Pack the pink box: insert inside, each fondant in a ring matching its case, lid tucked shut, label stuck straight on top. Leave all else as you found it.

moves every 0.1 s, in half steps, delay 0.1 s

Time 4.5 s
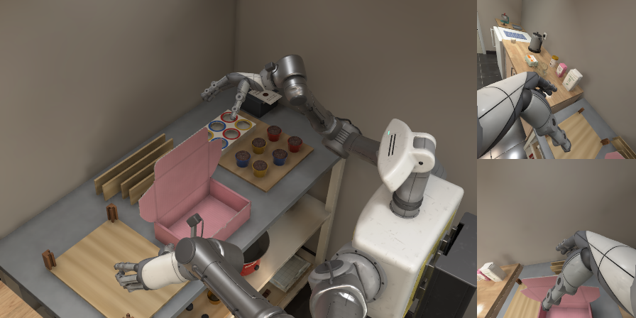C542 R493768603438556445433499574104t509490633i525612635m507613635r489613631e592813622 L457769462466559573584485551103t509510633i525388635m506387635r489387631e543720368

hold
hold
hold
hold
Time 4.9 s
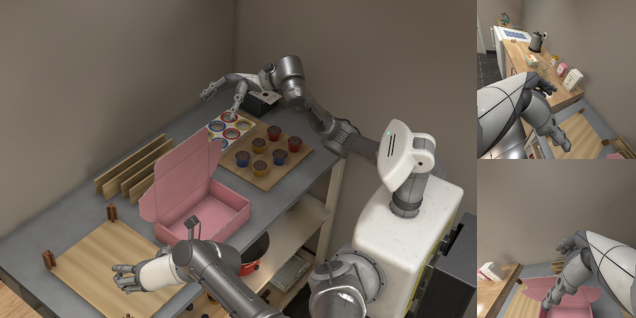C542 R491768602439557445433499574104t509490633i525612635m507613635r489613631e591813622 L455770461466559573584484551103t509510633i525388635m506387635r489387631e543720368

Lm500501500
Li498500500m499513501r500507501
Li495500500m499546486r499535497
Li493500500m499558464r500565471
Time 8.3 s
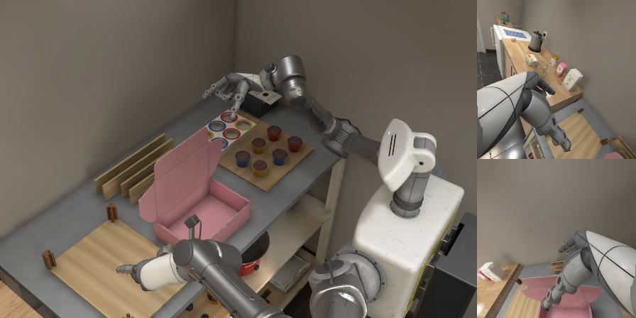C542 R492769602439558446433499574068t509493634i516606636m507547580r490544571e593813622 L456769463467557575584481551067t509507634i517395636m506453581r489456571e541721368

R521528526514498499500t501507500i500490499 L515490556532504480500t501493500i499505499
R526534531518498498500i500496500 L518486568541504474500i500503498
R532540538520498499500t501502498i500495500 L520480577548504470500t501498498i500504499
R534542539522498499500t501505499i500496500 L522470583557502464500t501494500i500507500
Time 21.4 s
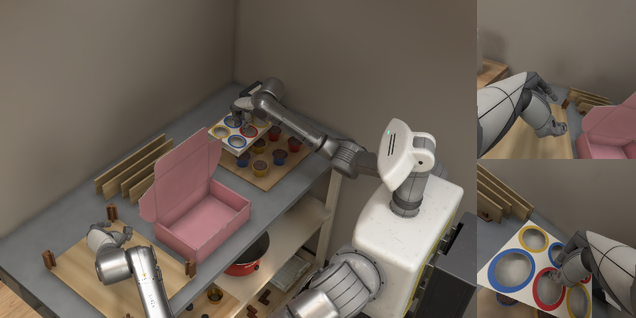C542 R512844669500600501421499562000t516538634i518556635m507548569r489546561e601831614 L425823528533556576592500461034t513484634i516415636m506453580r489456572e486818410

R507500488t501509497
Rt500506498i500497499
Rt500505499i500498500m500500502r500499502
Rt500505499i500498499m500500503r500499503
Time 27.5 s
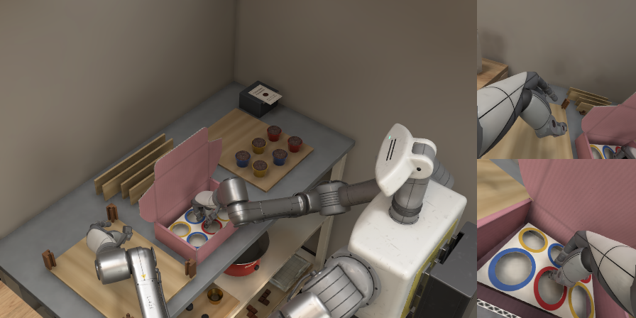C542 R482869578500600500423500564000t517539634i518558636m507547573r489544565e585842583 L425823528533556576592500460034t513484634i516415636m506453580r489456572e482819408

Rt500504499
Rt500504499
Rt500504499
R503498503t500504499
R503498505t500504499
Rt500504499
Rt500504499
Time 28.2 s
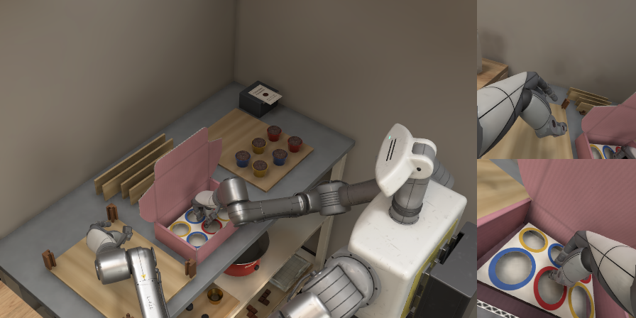C542 R482869579500600500423500564000t517539634i518558636m507547574r489544565e585842583 L425823528533556576592500460034t513484634i516415636m506453580r489456572e482819408

Rt500504499
R502498500t500504499
Rt499502499i500498499
Rt500501500i500499500
Rt500499500i500501500
hold
Rt500499500i500501500
Rt500499500i500501500
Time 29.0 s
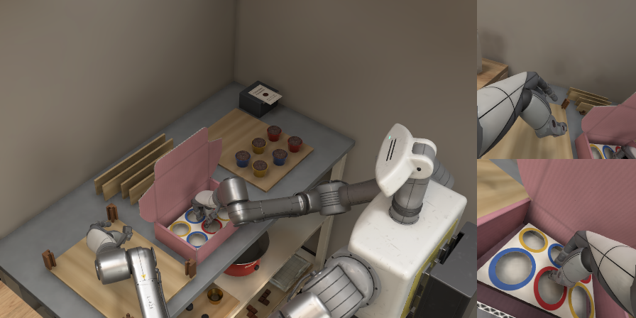C542 R482869579500600500423500564000t516537634i518560636m507547574r489544565e585842583 L425823528533556576592500460034t513484634i516415636m506453580r489456572e482819408

Rt499495500i499505500
Rt499492500i499510500m500500502r500499503
Rt499490500i499513500r500499504
Rt498489500i499513500m500501504r500499505
Rt498489500i499512500m500500502
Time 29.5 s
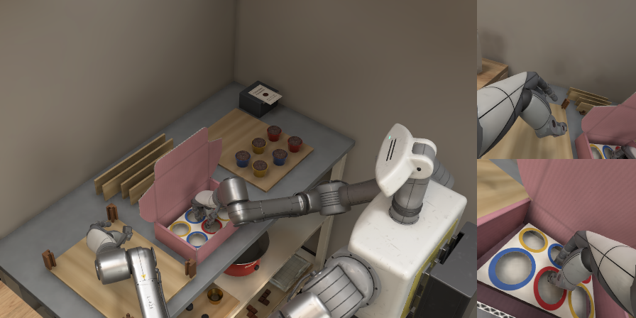C542 R482869579500600500423500564014t515528634i517570636m507547576r489543568e585842583 L425823528533556576592500460034t513484634i516415636m506453580r489456572e482819408

Rt498489500i499512500m500500502
Rt498489500i500512500m500500502r500500501
Rt499493500
Rt499497500m500500502
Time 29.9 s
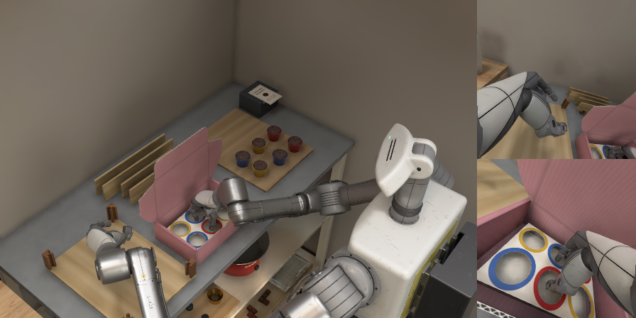C542 R482869579500600500423500564035t513515634i516585636m507547579r489543571e585842583 L425823528533556576592500460034t513484634i516415636m506453580r489456572e482819408

hold
Rt500501500
hold
R502488500
R504464499
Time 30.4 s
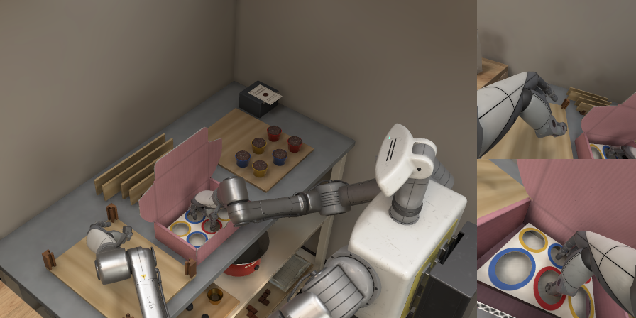C542 R482869579500600500423500564037t513514634i516587636m507547580r489543571e585842583 L425823528533556576592500460034t513484634i516415636m506453580r489456572e482819408

R504436501
R502410501
R511402514502496500500
R527412537501488498500e500464545
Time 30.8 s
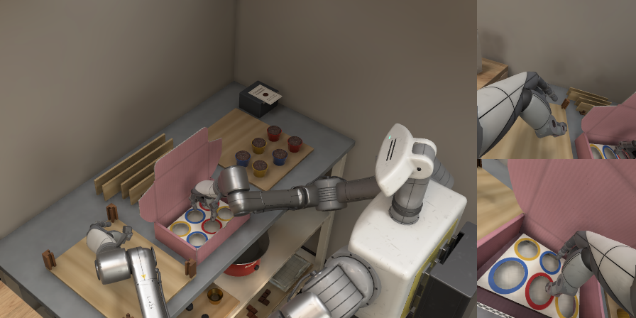C542 R483853580500600500423499563037t513514634i516587636m507547580r489543571e581837586 L425823528533556576592500460034t513484634i516415636m506453580r489456572e482819408

R546436565503482497500e532470564
R559468585504476499500
R567490593506472499500
R568498597506472499500
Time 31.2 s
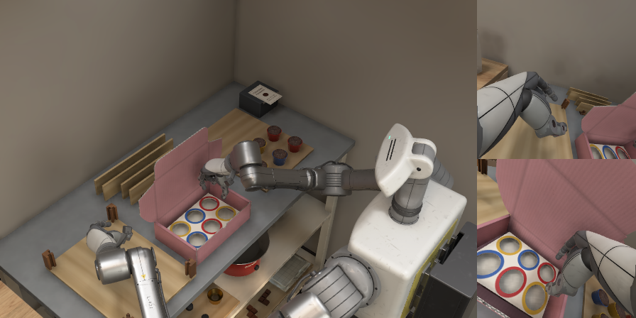C542 R493845595500600504414498550037t513514634i516587636m507547580r489543571e593834599 L425823528533556576592500460034t513484634i516415636m506453580r489456572e482819408

R568498595506472499500
R568500595505472497500
R568500597505472497500
R564498598506472499500
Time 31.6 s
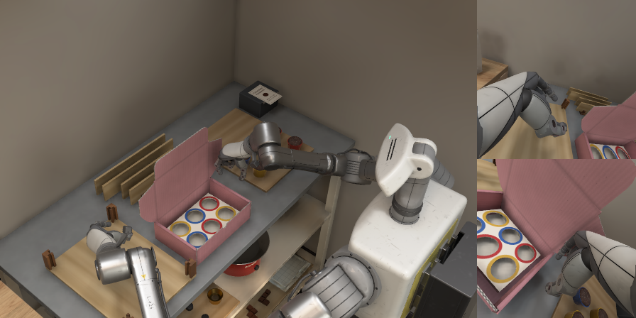C542 R506845615501600508405498532037t513514634i516587636m507547580r489543571e611830610 L425823528533556576592500460034t513484634i516415636m506453580r489456572e482819408

R559500601506474499500
R552500605506474499500
R546502606506474499500
R538504608504474499500
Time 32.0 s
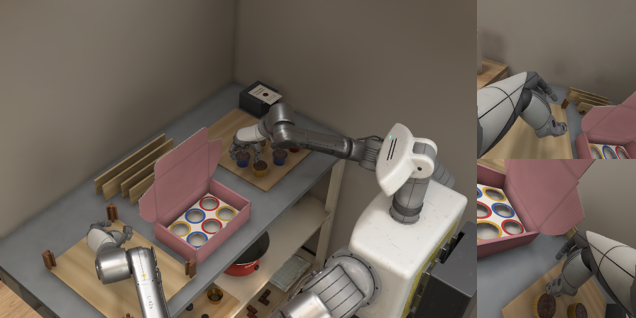C542 R517846636500599512401499513037t513514634i516587636m507547580r489543571e624823618 L425823528533556576592500460034t513484634i516415636m506453580r489456572e482819408

R534504611504476499500
R533504612506476499500
R533504605506478499500
R531508595506480501500
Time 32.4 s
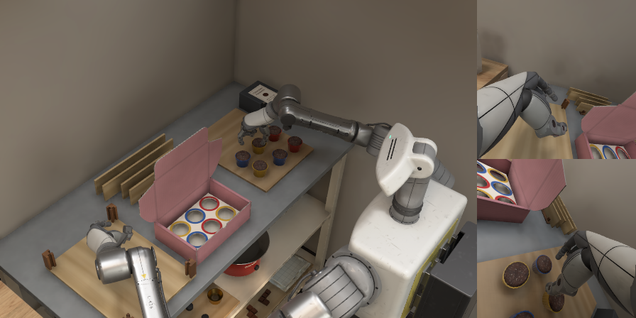C542 R524847662499599515400500494037t513514634i516587636m507547580r489543571e628814623 L425823528533556576592500460034t513484634i516415636m506453580r489456572e482819408

R528518576504484501500
R524522548
R516520523502498500500
R508512506
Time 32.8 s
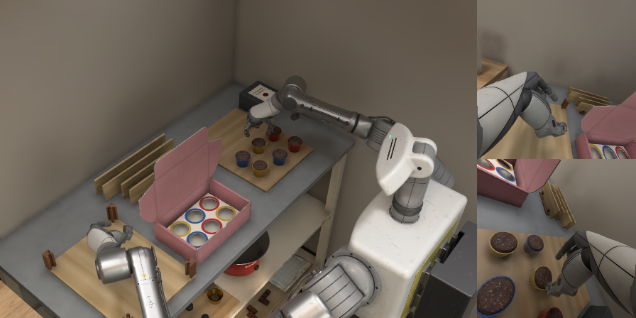C542 R527851671498599517401499488037t513514634i516587636m507547580r489543571e628812624 L426823528533556576592500460034t513484634i516415636m506453580r489456572e482819408

hold
R501498498
hold
hold
hold
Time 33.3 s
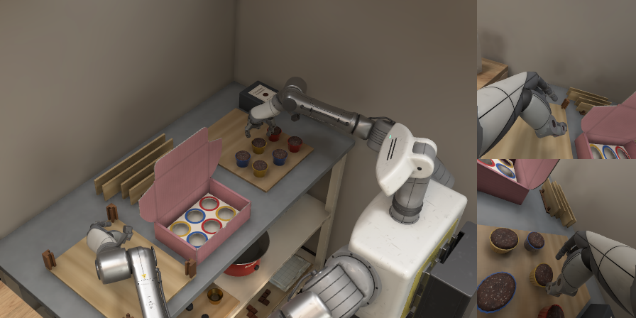C542 R527852671498598517401500489037t513514634i516587636m507547580r489543571e628812624 L425823528533556576592500460034t513484634i516415636m506453580r489456572e482819408

R501498498
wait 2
R503512495t499496500i500504500
R503526493
R503538495i500503500
R501540498
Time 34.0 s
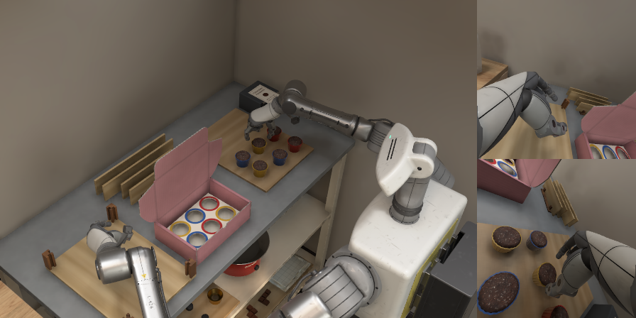C542 R527856670498599517401500489042t512511634i516591636m507547580r489543571e628814623 L426823528533556576592500460034t513484634i516415636m506453580r489456572e482819408

R502536500
R501524498
R501510498
hold
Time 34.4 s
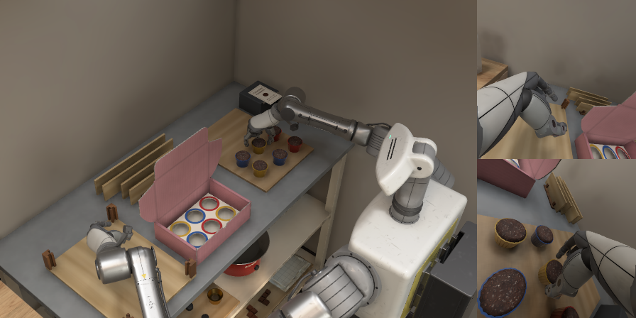C542 R527862670498599517401500489043t512510634i516591636m507547580r489543571e628817622 L425823528533556576592500460034t513484634i516415636m506453580r489456572e482819408

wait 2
Ri500497500
Rt501503500i500494500
Rt501507500i500490500
Rt501508500i500489500
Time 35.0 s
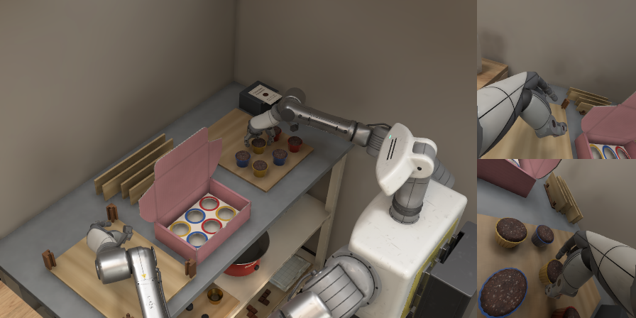C542 R527862670498598517401500489037t512513634i516585636m507547580r489543571e628817622 L425823528533556576592500460034t513484634i516415636m506453580r489456572e482819408

R502498500t501507500i500490500
Rt499497500i500499500
Rt500502499i501495499m500500499r500500499
Rt500503499i501496499m500500496r500500497
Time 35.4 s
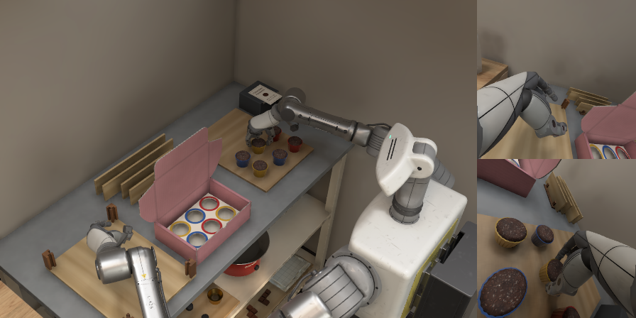C542 R527862670498598517401500489034t512513634i516580636m507547580r489543571e628817622 L425823528533556576592500460034t513484634i516415636m506453580r489456572e482819408

R502486500t500506499i500495499
R502462500t500506499i500495499m500500497r500500497
R500434492t500506500m500500497r500500497
R497416478m500500497
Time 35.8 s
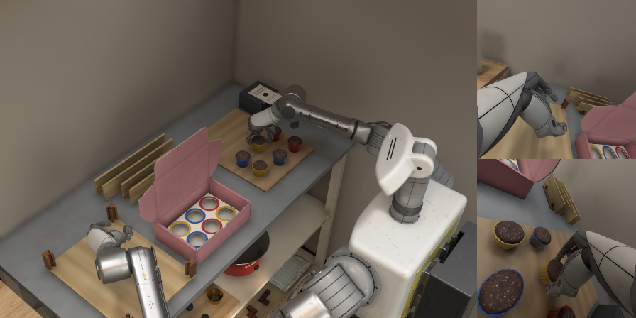C542 R527856670498598517401500489033t513514634i516580635m507547576r489543567e629814623 L425823528533556576592500460034t513484634i516415636m506453580r489456572e482819408

R491422453t500505500m500500497r500501498
R480442425500504500500
R472468400
R470482390500506500500
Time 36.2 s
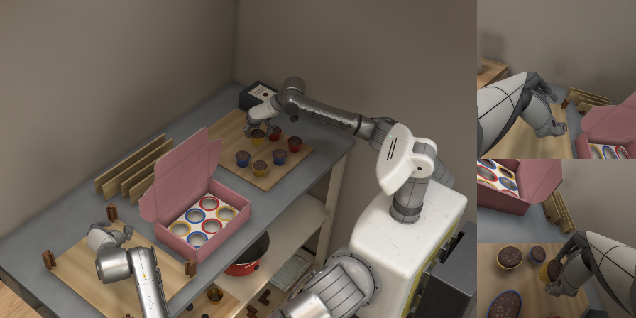C542 R524844656498598518400500491033t513514634i516579635m507547573r489544565e630813624 L426823528533556576592500460034t513484634i516415636m506453580r489456572e482819408

R469488388
R468488390498506500500
R464488391
R459490395498504500500
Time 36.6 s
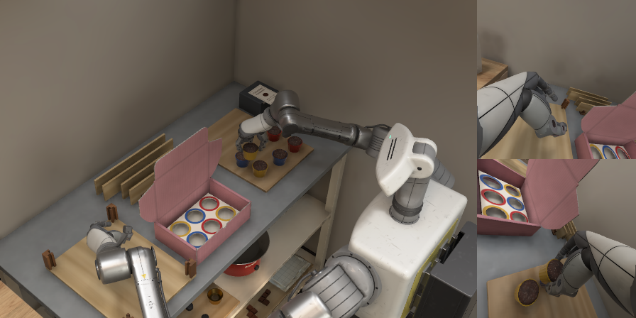C542 R517841634499598518400499494033t513514634i516579635m507547573r489544565e626818621 L425823528533556576592500460034t513484634i516415636m506453580r489456572e482819408

R449492399
R440494403500502498500
R433496407500502500500
R431498409500502500500
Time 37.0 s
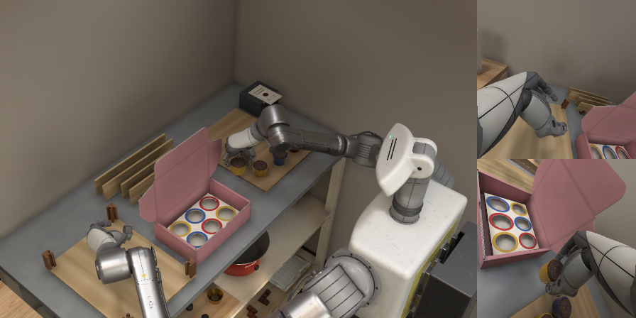C542 R505840614499598517400500496033t513514634i516579635m507547573r489544565e611822616 L425823528533556576592500460034t513484634i516415636m506453580r489456572e482819408

R432496411
R429494410500502500500
R429496410
R432496411500502502500
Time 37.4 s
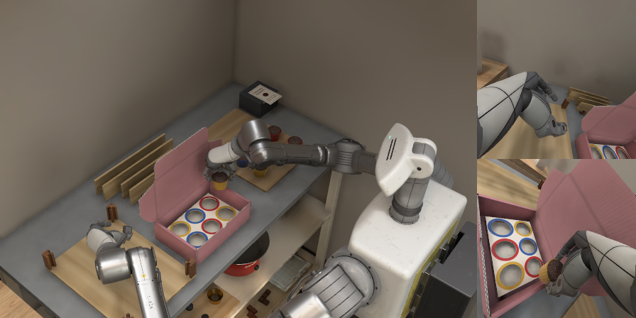C542 R490840596500598517400501498033t513514634i516579635m507547573r489544565e594823608 L425823528533556576592500460034t513484634i516415636m506453580r489456572e482819408

R432496411
R432496411500502502500
R432498411
R433504415
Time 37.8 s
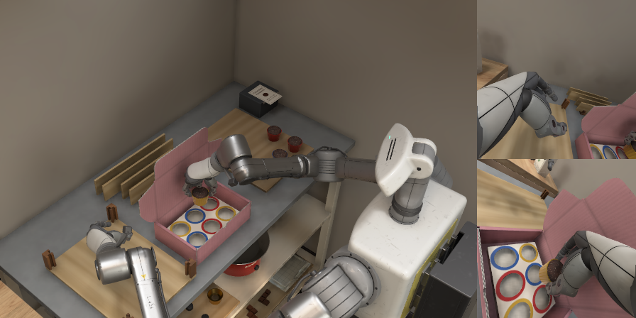C542 R475840578500598518400500499033t513514634i516579635m507547573r489544565e577822597 L425823528533556576592500460034t513484634i516415636m506453580r489456572e482819408

R438522430499502502500
R453548458
R472558484
R488552501500500502500
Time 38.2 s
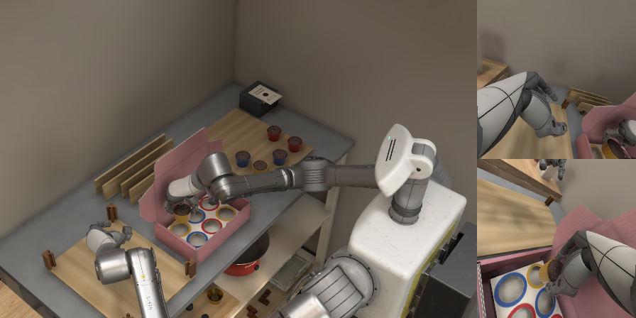C542 R464848567500599517400500500033t513514634i516579635m507547573r489544565e569823588 L425823528533556576592500460034t513484634i516415636m506453580r489456572e482819408

R497534505
hold
R502500501
hold
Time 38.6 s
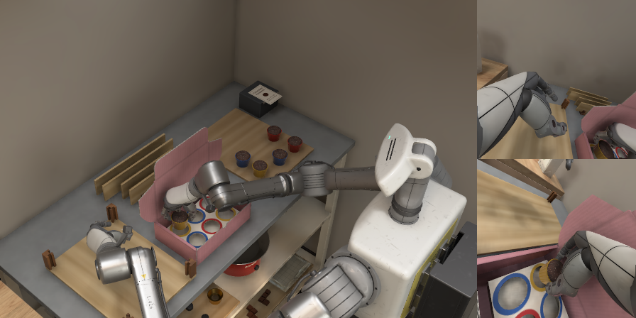C542 R463853568500599517400500500033t513514634i516579635m507547573r489544565e570825587 L425823528533556576592500460034t513484634i516415636m506453580r489456572e482819408

hold
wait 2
R505498503
hold
hold
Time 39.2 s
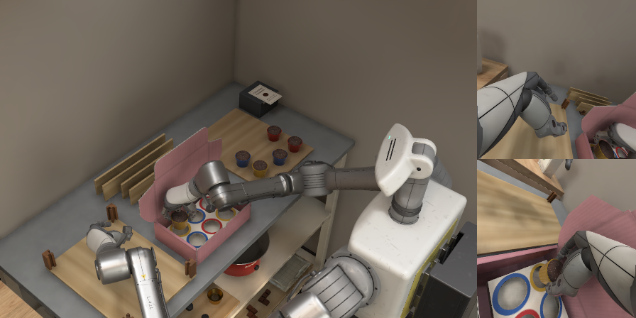C542 R463853568500599517400500500033t513514634i516579635m507547573r489544565e570825587 L425823528533556576592500460034t513484634i516415636m506453580r489456572e482819408

hold
R504512499
R505526497
R505538497e505510495
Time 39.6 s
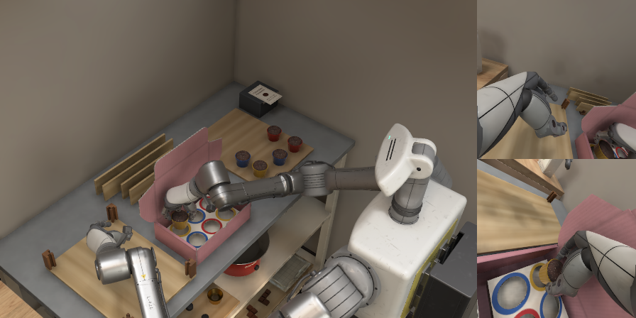C542 R464855568500599517400500500033t513514634i516579635m507547573r489544565e571827586 L425823528533556576592500460034t513484634i516415636m506453580r489456572e482819408

R504538499
R502532501
R504524499500500500500
R504510499
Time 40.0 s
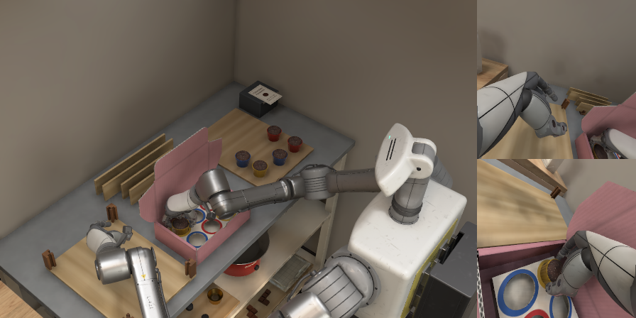C542 R464862568500599517400500500033t513514634i516579635m507547573r489544565e572829586 L425823528533556576592500460034t513484634i516415636m506453580r489456572e482819408

R504502499
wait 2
R502498500t500503500i500497500
R502500500t500501500i500499500
Rt500499500i500501500
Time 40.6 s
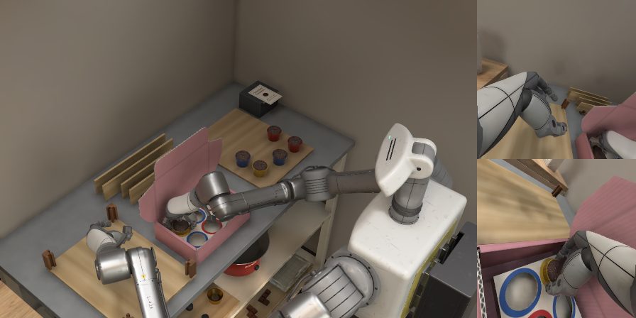C542 R464864568500599517400500500033t513514634i516580635m507547573r489544565e572829585 L425823528533556576592500460034t513484634i516415636m506453580r489456572e482819408

R504496501t500499500
R506474499t500499500i500501500
R508448498t500498500i500501500
R513420503t499497500i500503500
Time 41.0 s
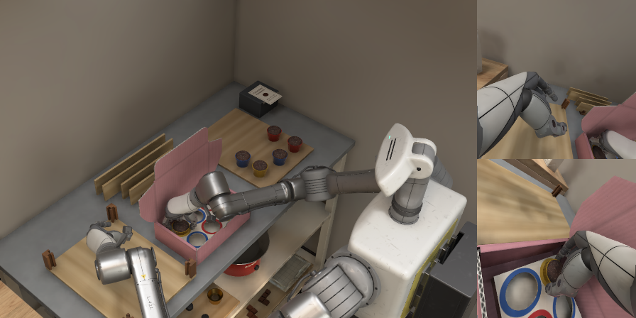C542 R464861567500599517400500500035t512513634i516581635m507547573r489544565e572828586 L425823528533556576592500460034t513484634i516415636m506453580r489456572e482819408

R526412514t500499500i500506500m500500503r500500503
R547430542500498500500t500501500m500500505r500499504
R569462568t500503500m500500506r500499505
R579486584500498498500
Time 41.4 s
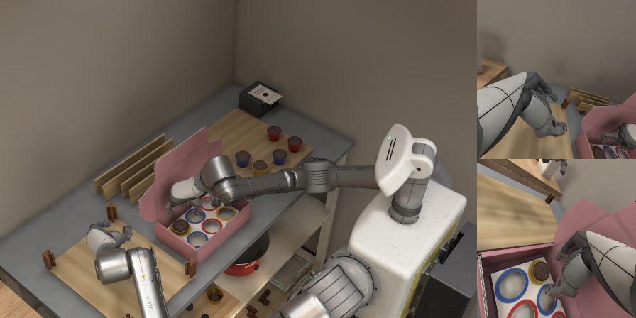C542 R470846573499598518400499499039t512512634i516587635m507547576r489544568e577825595 L425823528533556576592500460034t513484634i516415636m506453580r489456572e482819408

R582496587500496498500m500500503e578502562
R582502587500496498500t500501500r500500501e582500561
R582502587500496500500
R582502585
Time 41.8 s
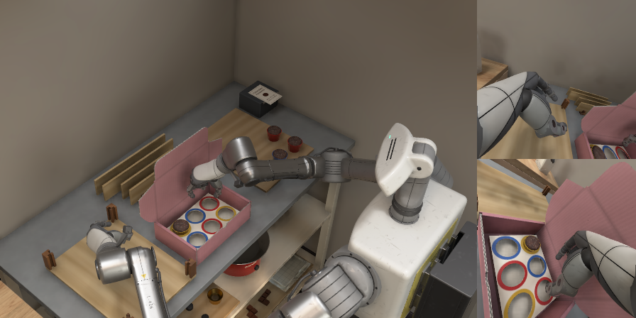C542 R486846590499598517400499497037t513514634i516587635m507547580r489543571e594826607 L425823528533556576592500460034t513484634i516415636m506453580r489456572e482819408

R582500585500496498500
R580500586
R580500588500498498500
R580502586500496500500
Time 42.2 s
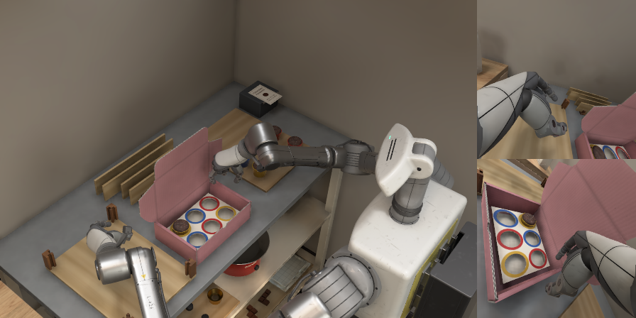C542 R502846608499598517400500495037t513514634i516587635m507547580r489543571e612824615 L425823528533556576592500460034t513484634i516415636m506453580r489456572e482819408

R582502585
R582502585500496500500
R580500586
R580500588500498498500
